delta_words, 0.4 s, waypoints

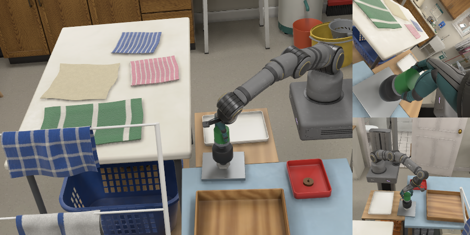R 48 1069 1339, 0 100 0, -13 0 99, 46, tips 5 8 104, 20 67 106, 4 68 105. Base. Camera 1221, -6 59 80, 100 10 0

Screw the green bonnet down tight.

R down 2 cw 1 open 13t503492500i499509500m500508500 B500500500
